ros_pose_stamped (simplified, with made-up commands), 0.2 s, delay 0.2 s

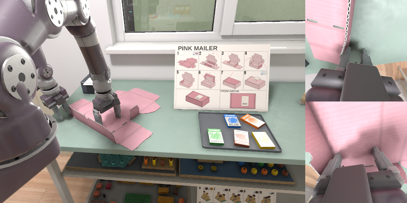R 457 -8 15, 0 -1 -100, 99 -17 0, 90. L 399 206 26, 15 1 -99, -97 17 -14, 32. Base. Camera -47 -510 524, 74 42 -52, 47 -88 -4
right_pose: {position: {x: 0.4571, y: -0.0080, z: 0.0148}, orientation: {x: 0.765, y: 0.644, z: -0.002, w: 0.002}}
right_gripper: {position: 0.0896}
left_pose: {position: {x: 0.3987, y: 0.2062, z: 0.0264}, orientation: {x: -0.643, y: 0.763, z: -0.045, w: 0.059}}
left_gripper: {position: 0.0318}
base: {forward: 0.0000, left: 0.0000, turn_left: 0.000}

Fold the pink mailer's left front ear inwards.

right_pose: {position: {x: 0.4561, y: -0.0085, z: 0.0044}, orientation: {x: 0.765, y: 0.645, z: -0.006, w: 0.001}}
right_gripper: {position: 0.0904}
left_pose: {position: {x: 0.4162, y: 0.1948, z: 0.0240}, orientation: {x: -0.643, y: 0.763, z: -0.046, w: 0.053}}
left_gripper: {position: 0.0615}
